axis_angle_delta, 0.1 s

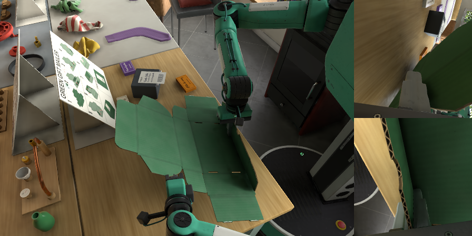R 479 -53 34, 1 11 -99, 100 -1 0, 3. L 721 123 122, -2 -93 -38, -1 -38 93, 0. Base. Camera 740 477 798, -7 -64 -77, -99 15 -3

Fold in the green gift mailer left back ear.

right position: 0.1 0.3 -1.7; rotation: -0.99 0.14 -0.09 5.6; gripper: 0.0
left position: -3.9 0.0 1.6; rotation: 0.44 -0.01 -0.90 4.5; gripper: 0.0
base: 0.0 0.0 0.0
